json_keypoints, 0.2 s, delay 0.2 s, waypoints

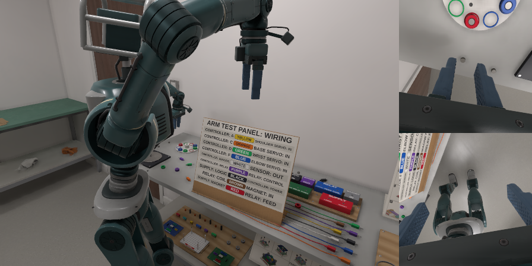R 393 -137 556, 0 0 -100, 0 -100 0, 110. L 131 723 136, -10 8 -99, -60 -80 0, 27. Base. Camera 229 -815 701, 3 93 -37, 100 -4 0
{"right": {"points": [392.7, -137.4, 676.1, 392.8, -72.5, 556.1, 392.8, -202.5, 556.1]}, "left": {"points": [143.0, 713.1, 255.4, 117.2, 703.7, 136.2, 145.3, 741.4, 136.4]}, "base": [0.0, 0.0, 0.000]}

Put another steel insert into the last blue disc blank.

{"right": {"points": [392.9, -137.3, 675.7, 393.0, -72.3, 555.6, 393.0, -202.3, 555.7]}, "left": {"points": [97.4, 745.0, 206.2, 94.7, 720.6, 86.4, 89.2, 767.3, 86.2]}, "base": [-0.4, -0.2, 0.000]}
